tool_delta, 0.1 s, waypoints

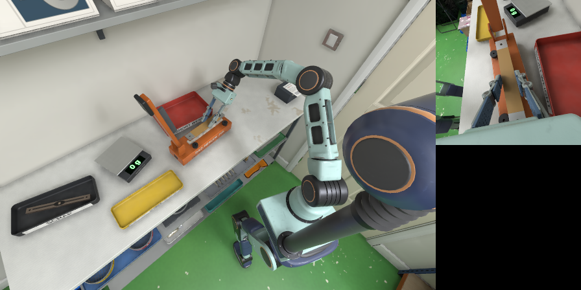R 0 747 657, -45 76 -46, -72 0 70, 35. Base. Camera 873, 5 82 57, 100 -6 0

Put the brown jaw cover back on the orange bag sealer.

R495500506500500501492 B500500500
